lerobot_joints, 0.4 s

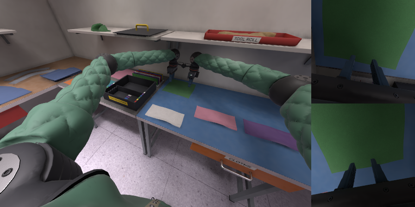R joints 91 9 -94 61 93 -86 -32, 958 85 818, 0 0 -100, 99 -10 0, 38. L joints 92 34 -95 70 92 -86 -60, 976 253 819, 0 0 -100, -99 10 0, 39. Torso joints 504. Base. Camera 143 38 1271, 69 31 -66, 41 -91 0
{"right_j1.pos": 91.3, "right_j2.pos": 8.7, "right_j3.pos": -94.4, "right_j4.pos": 60.9, "right_j5.pos": 92.9, "right_j6.pos": -86.5, "right_j7.pos": -32.1, "right_grip.pos": 34, "left_j1.pos": 91.8, "left_j2.pos": 34.2, "left_j3.pos": -94.7, "left_j4.pos": 70.5, "left_j5.pos": 92.0, "left_j6.pos": -86.2, "left_j7.pos": -59.7, "left_grip.pos": 35, "t1.pos": 503.8, "forward.pos": 0.0, "left.pos": 0.0, "turn_left.pos": 0.0}

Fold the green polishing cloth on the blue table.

{"right_j1.pos": 90.2, "right_j2.pos": 8.5, "right_j3.pos": -94.7, "right_j4.pos": 60.4, "right_j5.pos": 92.2, "right_j6.pos": -85.5, "right_j7.pos": -32.6, "right_grip.pos": 34, "left_j1.pos": 91.0, "left_j2.pos": 34.0, "left_j3.pos": -95.6, "left_j4.pos": 70.3, "left_j5.pos": 91.8, "left_j6.pos": -84.9, "left_j7.pos": -59.4, "left_grip.pos": 35, "t1.pos": 506.9, "forward.pos": 0.1, "left.pos": 0.1, "turn_left.pos": 0.0}
